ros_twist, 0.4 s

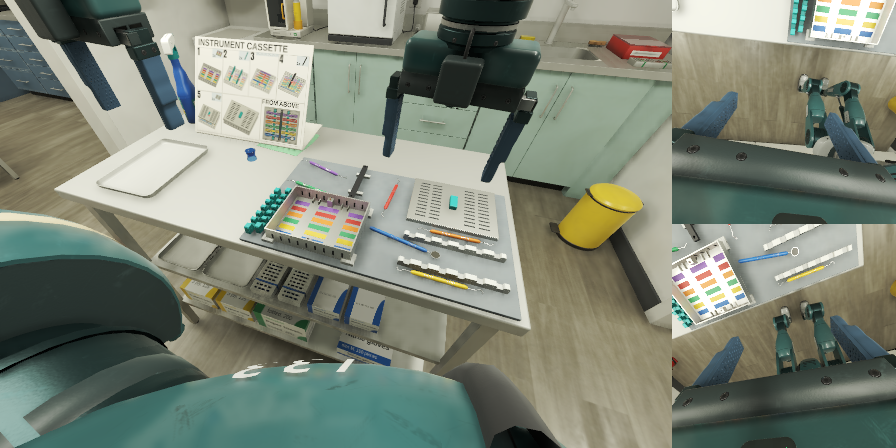R 412 54 288, 0 0 -100, 0 -100 0, 110. L 288 404 329, 0 0 -100, 0 -100 0, 110. Base. Head 27 46. Camera 101 36 465, 62 31 -72, 45 -89 0

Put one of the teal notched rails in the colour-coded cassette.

right_twist: {linear: {x: 0.000, y: 0.000, z: 0.000}, angular: {x: 0.00, y: 0.00, z: 0.00}}
right_gripper: {position: 0.110}
left_twist: {linear: {x: 0.000, y: 0.000, z: 0.000}, angular: {x: 0.00, y: 0.00, z: 0.00}}
left_gripper: {position: 0.110}
cmd_vel: {linear: {x: 0.048, y: 0.135}, angular: {z: 0.204}}
head: {pan: 0.00, tilt: 0.00}
